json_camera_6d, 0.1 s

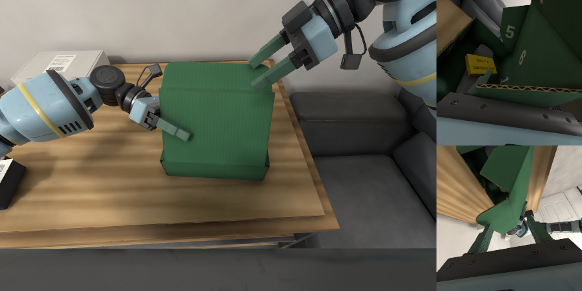R 76 -143 362, -72 41 56, -4 78 -62, 72. L -70 -36 452, 87 49 6, -12 32 -94, 70. Base. Head 0 55. Camera 1286, 0 -57 -82
{"right": {"position": [0.076, -0.143, 0.362], "rotation": [0.688, 0.475, 0.549, -0.040, 0.780, -0.624], "gripper": 0.072}, "left": {"position": [-0.070, -0.036, 0.452], "rotation": [0.480, -0.810, -0.338, -0.119, 0.321, -0.939], "gripper": 0.070}, "base": [0.000, 0.000, 0.000], "head": [-0.001, 0.959]}

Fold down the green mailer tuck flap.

{"right": {"position": [0.064, -0.129, 0.383], "rotation": [0.705, 0.425, 0.568, -0.021, 0.813, -0.582], "gripper": 0.072}, "left": {"position": [-0.071, -0.034, 0.453], "rotation": [0.476, -0.810, -0.343, -0.128, 0.321, -0.938], "gripper": 0.060}, "base": [0.000, 0.000, 0.000], "head": [-0.003, 0.959]}
